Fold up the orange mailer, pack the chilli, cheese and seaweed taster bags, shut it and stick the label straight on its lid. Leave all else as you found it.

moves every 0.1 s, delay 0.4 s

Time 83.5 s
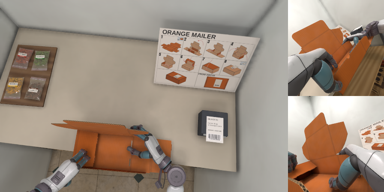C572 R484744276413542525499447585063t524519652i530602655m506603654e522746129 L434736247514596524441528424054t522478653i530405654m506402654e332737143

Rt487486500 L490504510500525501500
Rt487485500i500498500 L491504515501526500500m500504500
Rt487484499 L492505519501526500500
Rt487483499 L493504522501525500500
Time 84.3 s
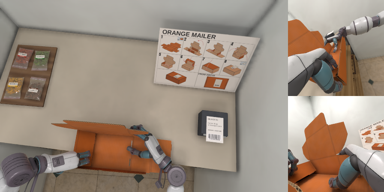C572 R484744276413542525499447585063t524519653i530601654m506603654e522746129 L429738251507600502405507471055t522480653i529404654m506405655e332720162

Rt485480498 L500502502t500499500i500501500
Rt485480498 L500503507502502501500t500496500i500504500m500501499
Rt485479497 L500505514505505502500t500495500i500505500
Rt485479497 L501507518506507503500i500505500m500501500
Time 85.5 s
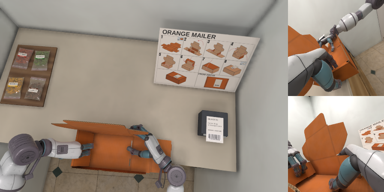C572 R484743276413542525499447585065t523517653i530601654m506603654e522746130 L428742265503599516400503499047t522472653i530406655m505404654e340715171

Rt486482496i501501500 L499513514510500499500t500497500i500501500
Rt486483497 L498509509509500499500t500497500
Rt487485497 L498504504507500500500t500497500
Ri500501500 L499501501505500500500i500501500
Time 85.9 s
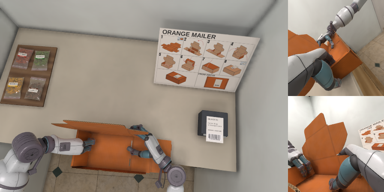C572 R484743276413542525499447585065t523517652i530602654m506603654e522746129 L428746272502596529400501505043t521468653i530406655m506404654e342715171

L499500500505500500500t500498500
L499500500505500499500t500498500
L498500501504500499500t500497500
L499501501
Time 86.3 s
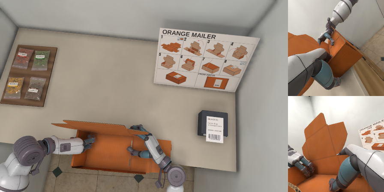C572 R484743276413542525499447585065t523517650i530602654m506603654e522746129 L427748275503592540400501505039t521464653i530405655m506404654e340718168

L499501501501500500500t500497500
Lt500497500i500501500
hold
Lt500497500
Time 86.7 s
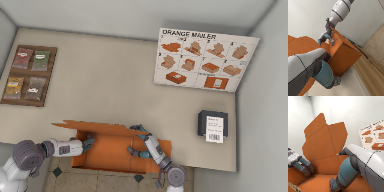C572 R484743276413542525499447585065t523517650i530603654m506603654e522746129 L427747275504589546400502505037t522462653i530405655m506404654e338720166

hold
Ri500500501 Lt500498500
Lt499497500
hold
Lt500497500
Lt501494498i500507499m500503500
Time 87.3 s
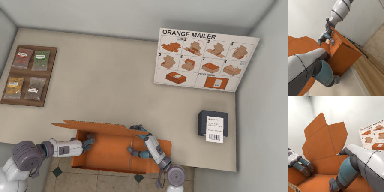C572 R484743276413542525499447585065t523517650i530603654m506603654e522746129 L427747275504588546400502505033t522457653i530404655m506404654e337720165

Lt502482493i500516497m500507499
Ri500499499 L501501502t503472487i499523495m500511497
Lt503473487
L502500502t503472488i499520495m500507498
Ri501500500 Li500518496
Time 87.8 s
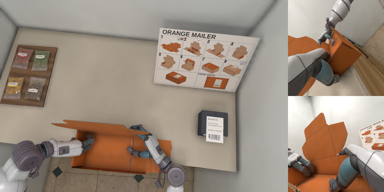C572 R484743276413542525499447585066t523516650i530603655m506603654e522746129 L427747275504588546400502505028t522454653i530406655m506405654e337720165

hold
L504499500500500500500t503474489m500503500
Li500512497m500503500
Lt503475489i500512497m500503500
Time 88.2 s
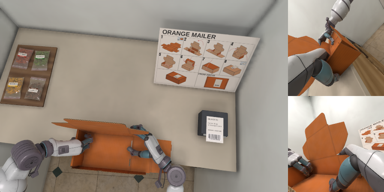C572 R484743276413542525499447585066t523516650i529602654m506603654e522746129 L426748276504589546400502505015t522449651i529414653m506414652e337720165

L505500499500500497500t503475489i500512497m500503500
Ri502499500 L504499499500500495500t503475489i499512497
L504499500499501494500t503475489m500503499
L505498500499501494500t503475489i499511497m500504499
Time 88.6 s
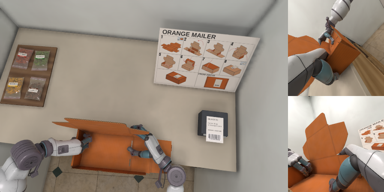C572 R484743276413542525499447585066t523516650i529602654m506603654e522746129 L425748276503588546400502504008t522446651i530419653m506416652e337720166

L505499500499500494500
L504499500500500495500
hold
L505499500500501498500
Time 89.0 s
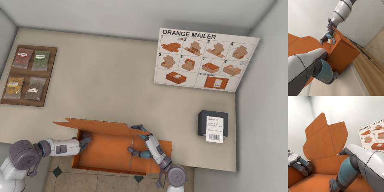C572 R485743276412541525499448585066t523516650i530602654m506603654e522746129 L425748276509588546400508504004t521444651i529421653m506418652e336721164

Lm501505498
Ri501500500 L505499499500500499500
hold
Lt505476489m500505498
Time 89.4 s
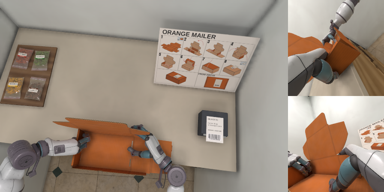C572 R485743276412541525500448585066t523516650i530602654m506603654e522746129 L425748276513588546401513504004t521444651i529421653m506417653e336722163

Ri501500501 L506499500502500500500
L505501500508500502500
L503503499514501505500
L502504498518500506500
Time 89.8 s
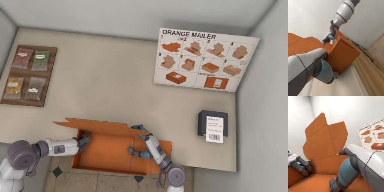C572 R485743276412541525499448585066t523516650i530602654m506603654e522746129 L425748276514588546401513504004t521444651i529421653m506417653e336723162

L501504499518500505500i500512496
Ri500499499 L501507500513500503500
L500511501509500501500
L500515501508501499500
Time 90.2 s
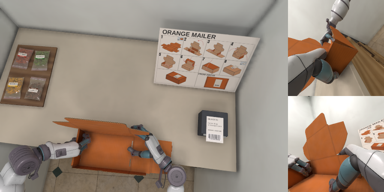C572 R485743276413542525499448585067t523516650i530603655m506603654e522746129 L425748276509581558400507506004t522443651i529420653m506417653e334724160

Ri499500500 L500519501509501499500t503476488i500514495
L500522502510501500500
L500524502510502500500
L501525503
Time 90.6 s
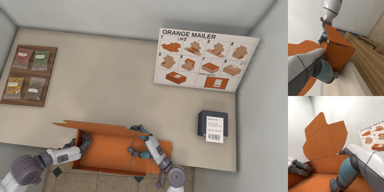C572 R484743275413542525499447585066t522516650i530602654m506603654e522746129 L425747276506573569400503505004t522443651i530420653m506418653e332727155

L501524503
L501520504504503501500
Rt488484499 L501516504500503501500
Ri500499501 L501511504498503501500
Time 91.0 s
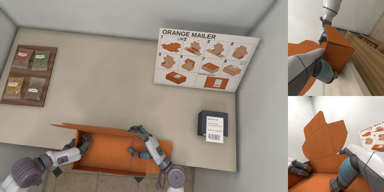C572 R484742275413542526499446584065t522517650i530603654m506603654e522746129 L425747275505571571400504504004t520443651i530420653m506417653e331728154

L501507503498503501500
Ri501498500 L501505502501503500500
hold
hold
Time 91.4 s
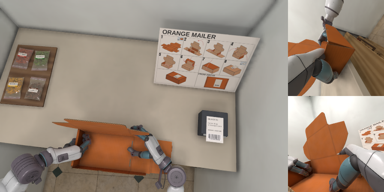C572 R485743275413542525499447585065t523517650i529603654m506603654e522746129 L425749276505576564400503504004t520443650i530420653m506417653e332727156

Ri502499500 Lt504478489i499514496m500505498
L501504501t502489495i499507498m500502499
L501502501t499500500i501500500m500499500
L501500501t500501500i500499500
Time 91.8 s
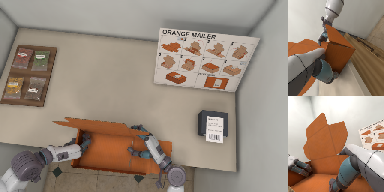C572 R484743276413542525499448585066t523516650i529602655m506603654e522746129 L425749276505578563400502505004t521443650i530419653m506417653e333725158

Ri501500500 L501498501i500499500m500499500
L500497501t500500499i500499500m500499500
Ri501501500 L500496500499500500500t500500499i500498500m500498500
L502489496491500501500t500506500i500494500m500494500
L504482493483501501500t500518502i500488501m500490501
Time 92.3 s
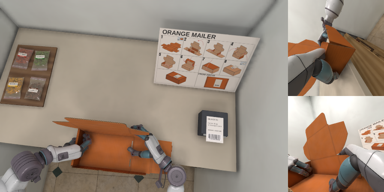C572 R485743276413542525499448585066t523516650i530601655m506603654e522746129 L425748276505577563400502506008t521446651i530418653m506416653e332725158

L505478492479501501500t500530501i500486501m500487501
L506477491479499502500t500529501i500486501m500487501
L509465491483492500500t500520501i500488501m500488501
Rt486486498i501501500 L513456492487485498500t500513500i500488500m500488500
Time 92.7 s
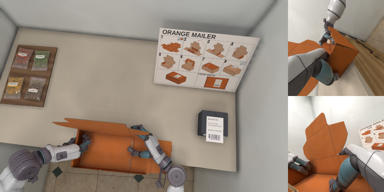C572 R484743276413542524499448585066t523516650i530602655m506603654e522746130 L426743275505582557400502506016t521449651i530414653m506412653e333723160

L519464493489480497500t501510501i499488500m500488500
L525481493489477496500t501509500i499490500m500490500
L528497494488476496500i500495500m500495500
Ri501502499 L528507496488476496500t500503500i500499500m500499500
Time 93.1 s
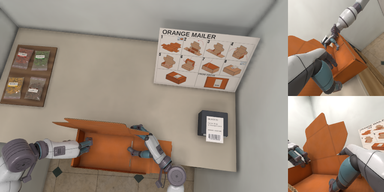C572 R484743276413542524499448585066t523516650i530602655m506603654e522746129 L429730269502594534400503498063t521480653i530396655m506396654e337714170

L523524500490478496500i500502500m500502500
L516541503491481497500i500502500
L507552506493485498500i500503500m500503500
L502553508495489498500i500503500m500503500
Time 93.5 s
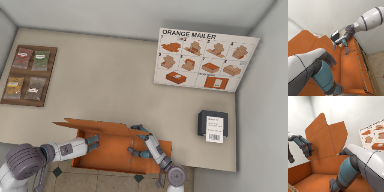C572 R484743276413542524499448585066t523516650i530602655m506603654e522746130 L439723266498599517407505463084t522490653i530386655m506385654e344713174

L500541505498494499500i500503500m500503500
Ri501500501 L499526503i500503500m499502500
L499518502500499500500i500503500m499501500
L499518502i500503500
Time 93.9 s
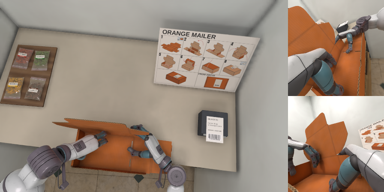C572 R484743276413542524499448585067t523516650i530603654m506603654e522746130 L445740266500600504421502439082t521491653i530388655m506388654e352720172

Ri501498500 L499513503
Ri501497500 Lm499502500
Lt501495500i500502500
Lt501491500i500504500m499503500
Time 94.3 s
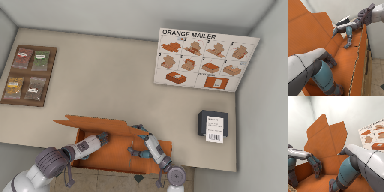C572 R484743276413542524499448585068t522515650i530605655m506603654e522746130 L445750266501600504423503436079t521491653i530392655m507392655e353725168

R498510500501500499500i502496500 Lt501492500
R501506500493500499500 L500511502t500495501
R506501500485500500500i501496501 L501511502t500497501i500499500m499500500
R515497502481501501500 Lm499499500
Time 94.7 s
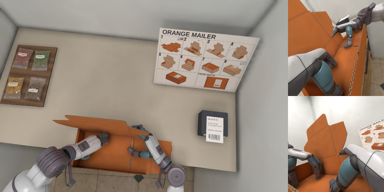C572 R484743276412542525499448585067t522516650i530604654m506603654e522746130 L445750267499600503423502436076t521491653i530394655m507394655e353725168

R523495504480503502500t494489499 Lt500498500
R529494506480505503500t499496500 Lt500499500i500499500
R531494507480505503500t509507504i499501499 Li500499500m500498500
R533497504485504502500t510511505i499502499 L500511501
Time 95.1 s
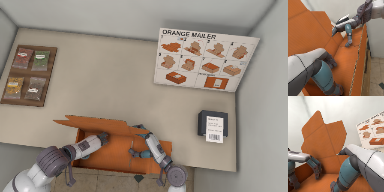C572 R486743275412544517500463593074t514508649i531602655m506603654e526744130 L445750267499600502423500436073t521490653i530396655m506396655e354724169

R531498498490503500500t509511504
R518502484495502496500
R501502474498502492500i500501500 Lt500498500
R487503471499503488500 Li500498500
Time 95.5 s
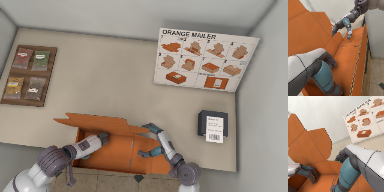C572 R498739277411545510507492599076t515505651i530600655m506603654e538737132 L446750267499600502423500436075t521491653i530396655m506395655e354724169

R479501475499503486500
R471502481500505485500 Lt501498500
R466502487502507485500
R464502494503508486500
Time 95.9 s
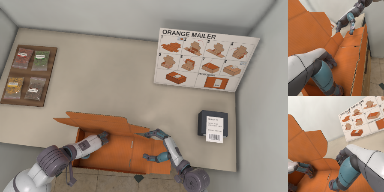C572 R504740268415552510511498599069t521513653i530602654m506603654e547736126 L446750267499600502423500436076t521492653i529395655m506395655e354724169

R463501501504509486500i500498500
R464502509505508486500
R466502516505507487500
R470501523504505489500
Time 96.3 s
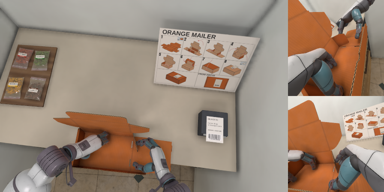C572 R492740260431570520520493598069t521513653i530603654m506603654e551739117 L446750267499600502423501436077t521492653i529395655m506395655e354724169

R476500525503503492500
R486500518502501496500
R497502506i500501501
R514503491498498504500i500501500e517497490
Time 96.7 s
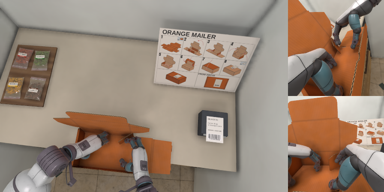C572 R478740265449579533530480593068t521513653i529601654m506603654e540744119 L446750267499600502423501436077t521492653i529394655m506395655e354724169

R527504481496496509500i500501500
R535504479495494512500
R536504483495492513500
R540502492494491514500
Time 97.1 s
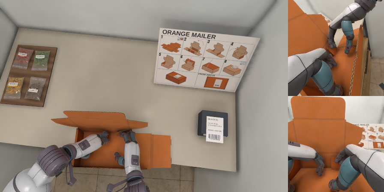C572 R474740269453581535530477593068t521513653i530601655m506602654e532744125 L446750267499600502423501436076t521491653i529394655m506394655e354724169

R541503499494491514500
R527501502497494509500
hold
R500500502500499501500
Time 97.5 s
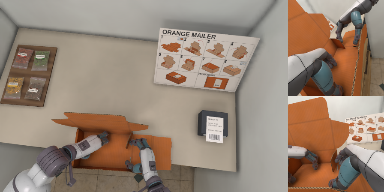C572 R488740261437574524524489596067t522514654i530602655m506602654e546741117 L446750267500600503423501436077t520491653i530394655m506394654e354724169

hold
hold
hold
hold
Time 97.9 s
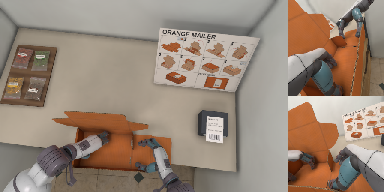C572 R497740260428567517518495598068t521514653i530602655m506602654e554736116 L446750267499600502423501436077t520492653i530394655m506394655e354724169

R500502502
hold
hold
hold
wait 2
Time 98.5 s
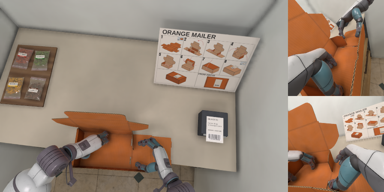C572 R497740261428567516517495598068t521513653i530602655m506602654e554736116 L446750267499600502423501436077t520491653i530394655m506394655e354724169

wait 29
Re494505500
Re483512501
Re475517501
R500502502e471517502
Re470516503
Re470515504
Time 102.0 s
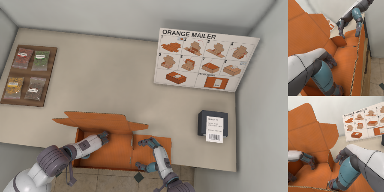C572 R497740261428567516517495598068t521513653i530602655m506602654e553737116 L446750267499600502423501436077t520491653i530394655m506394655e354724169

Re471514504
Re480509503
hold
hold
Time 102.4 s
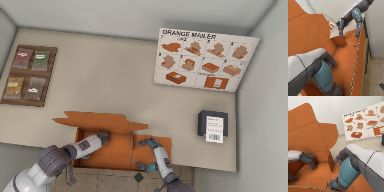C572 R497740261428567516517495598068t521513653i530602655m506602654e541744117 L446750267499600502423501436077t520491653i530394655m506394655e354724169

R500502501
hold
hold
hold
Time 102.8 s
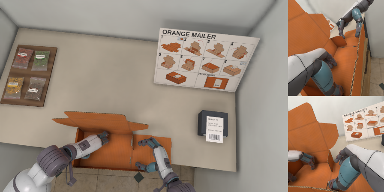C572 R497740261428567516517495598068t521513653i530602655m506602654e533748118 L446750267499600502423501436077t520491653i530394655m506394655e354724169

R520498492504503494500
R539494483510506489500
R545494476513507486500
R539497472513507485500
R525503466514507484500
R511509460515508483500e488521438
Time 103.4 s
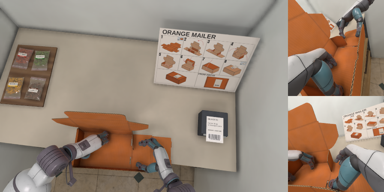C572 R500740260430569519519492598068t521514653i530602655m506602654e535748116 L446750267499600502423501436077t521491653i530394655m506394655e354724169

R499514456516508483500e472524433
R489516457516508483500
R475517465514507484500
R462517476512506487500
